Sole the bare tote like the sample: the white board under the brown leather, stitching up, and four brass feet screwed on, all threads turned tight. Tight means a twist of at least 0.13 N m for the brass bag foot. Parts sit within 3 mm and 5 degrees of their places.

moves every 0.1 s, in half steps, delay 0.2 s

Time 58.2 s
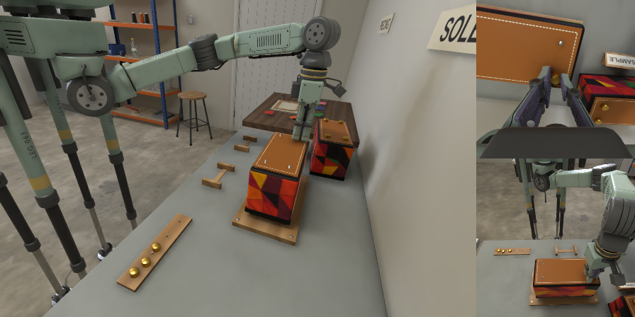C530 R547561396500600500544500590016e474517447

R500500500501622502500
R500500500501622502500
R499500498500620500500
R499500498500620500500
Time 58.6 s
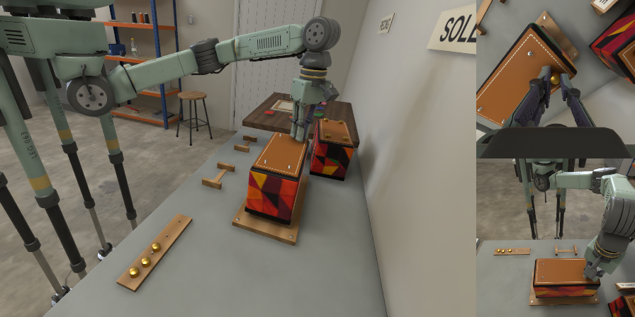C530 R547561396500600500598500521016e475520447

R499500498500620500500
R499500498500618500500e500498500
R499500498500620500500
R500500500501620502500
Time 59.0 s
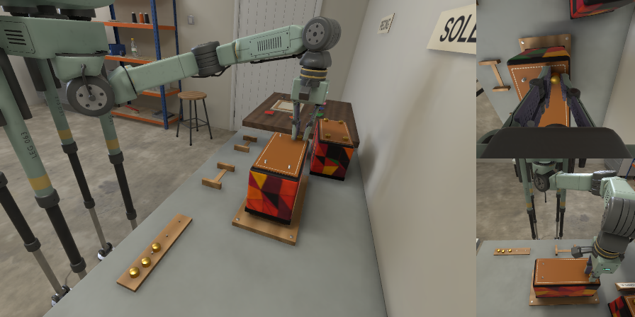C530 R547561396500600500584500447016e476522447

R500502500501620502500
R499500498500618500500
R499500498500604500510
R500500500500538500508
